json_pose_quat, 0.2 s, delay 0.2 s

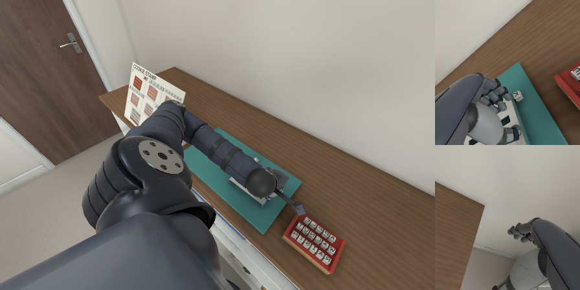R 486 -199 471, 0 0 -100, 100 0 0, 96, tips 15 -12 123, 21 106 124, 4 106 125, -13 107 122, -28 104 102. L 416 228 75, 5 1 -100, -97 -26 -5, 37, tips 15 -22 125, 21 -80 126, 4 -68 125, -12 -69 121, -28 -57 109. Base. Head 59 47. Camera 91 68 651, 35 58 -73, 85 -52 0
{"right": {"position": [0.486, -0.199, 0.471], "rotation": [0.000, -0.708, -0.707, 0.000], "gripper": 0.096, "thumb": [0.015, -0.012, 0.123], "index": [0.021, 0.106, 0.124], "middle": [0.004, 0.106, 0.125], "ring": [-0.013, 0.107, 0.122], "little": [-0.028, 0.104, 0.102]}, "left": {"position": [0.416, 0.228, 0.075], "rotation": [0.017, -0.793, 0.609, -0.016], "gripper": 0.037, "thumb": [0.015, -0.022, 0.125], "index": [0.021, -0.080, 0.126], "middle": [0.004, -0.068, 0.125], "ring": [-0.012, -0.069, 0.121], "little": [-0.028, -0.057, 0.109]}, "base": [0.000, 0.000, 0.000], "head": [1.025, 0.823]}

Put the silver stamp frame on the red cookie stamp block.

{"left": {"gripper": 0.022, "thumb": [0.015, -0.029, 0.125], "index": [0.021, -0.071, 0.126], "middle": [0.004, -0.060, 0.125], "ring": [-0.012, -0.063, 0.121], "little": [-0.028, -0.054, 0.109]}, "head": [1.024, 0.823]}
